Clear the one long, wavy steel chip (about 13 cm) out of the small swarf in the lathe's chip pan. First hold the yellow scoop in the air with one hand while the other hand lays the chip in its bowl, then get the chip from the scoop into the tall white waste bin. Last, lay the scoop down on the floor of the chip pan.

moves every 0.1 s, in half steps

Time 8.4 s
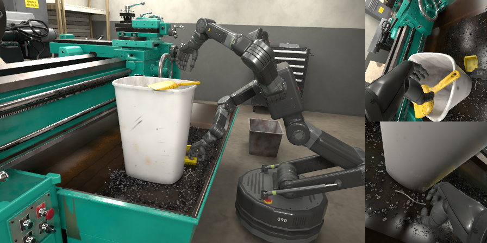C519 R524683610497599490404500529013t518527606i518567608m506544574r490540566l479539559e575616681 L506548591482597486551498414045t515483624i521423625m504423625r488422622l472420609e572525520

R486538507502500500500t500502500i500498500m500499500e517524483 L492536496t501486498i500507499m500503499
R486548507t500502499i500497499m500500499 L492544494t500497500i500502500m500502500
R484546505502500500500t500500501i500499500m500500501 L492544496t500491498i500506499m500504499
R488544505t500499500i500501500 L494540496t499504501i500499501m500501501
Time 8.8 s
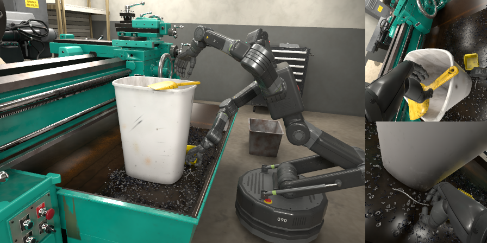C519 R521692612497600491404500529008t518530606i518564608m506544574r490540566l479539559e578620677 L504557590482597487551498414032t516475623i521428625m504427625r488427622l472425609e571529517

R494536502i500501500m500500501 L494534498
R498530502 L498526498
R500522502 L498520498t500499501i500504500m500503500r500503500l500502500
R502514502 L500512498t500496501i500507500m500505500r500505500l500504500
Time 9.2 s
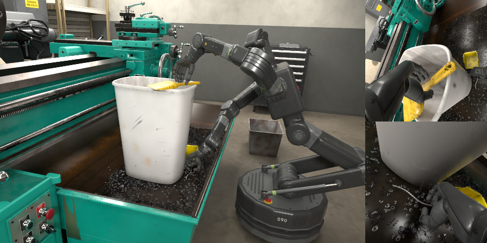C519 R519701612497600492404500529010t518529606i518565607m506544575r490540566l479539559e580622673 L503565589482597487551498414034t515478624i521429626m504428626r488428622l472425609e571531516

R502508502500502500500 L500506500t500495500i500507500m500505500r500505500l500504500
Lt500494500i500507500m500505500r500505500l500505500
Ri500500501 Lt500494500i500507500m500505500r500505500l500505500
Lt500498500i500503500m500505500r500505500l500505500
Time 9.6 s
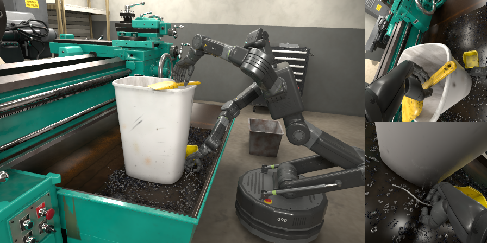C519 R519701612497600492405499530010t518529606i518564607m506544575r490540566l479539559e580622673 L502566589482597487551498414022t515472625i521436626m504435626r488435622l472431609e571532516

Ri499500502 Lt500500499i500501499m500505500r500505500l500506500
Lt500495499i500505499m500501500r500506500l500507500
Rt500500501i499501502 Lt502482495i500511497m500502498r500507500l500507500
Rt500501501i500499502 Lt503469490i499516495m500505497r500503499
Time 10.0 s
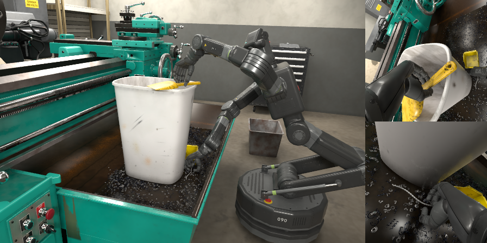C519 R519701612497600492405499530010t518529606i518564607m506544574r490540566l479539559e580622673 L502566589482597487551498414020t515473625i521438626m504437626r487439622l472439609e571532516

Rt500505500i500496501 Lt504462484i499520492m500508496r501506498
Lr501507497
Rt500504500i501495500 Li498521492r501506498
Ri501495500
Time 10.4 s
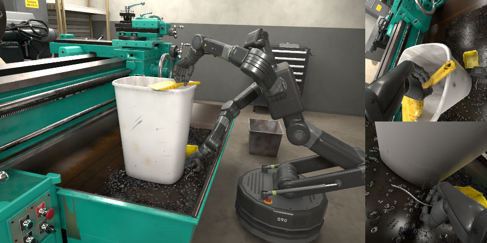C519 R519701612496600492405499530003t518533606i518560608m506544574r490540566l479539559e580622673 L502566589482597487551498414018t515471625i522438626m504438625r488439622l472442609e571532516

Rt500502500
Rt500502500i500496501
Rt500503500i500496501
Rt500503500i500496500
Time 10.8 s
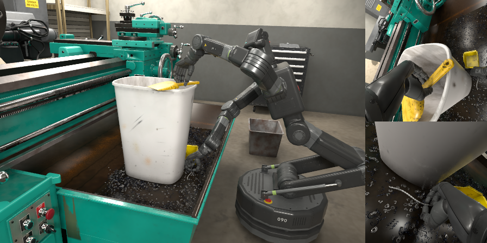C519 R519701612497600492405499530000t518535607i519556608m506544574r490540566l479539559e580622673 L502566589482597487551498414018t516470625i519437626m504438625r488440622l472442609e571532516

Rt500504500i500501500 Lt502466485i501523491
Rt500500499i500498499
Rt501502498i501496498m500500498r500501499l500500499
Rt501503498i501494498m500500497r500500497l500500498
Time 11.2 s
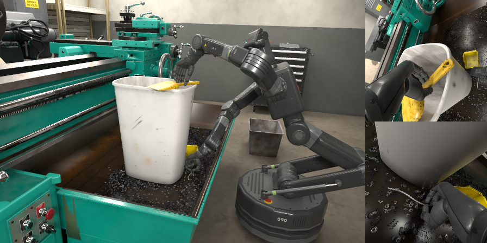C519 R519701612497600492405499530000t517536606i519555607m506544574r490540566l479539559e580622673 L502566589482597487551498414018t516470625i520437626m504438625r488440622l472442609e571532516

Rm500500497l500500497
Rt500505498i501495498m500500497r500500497
Rt500506497i501494497m500500497r500500497l501501497
Rm500500497r500500497
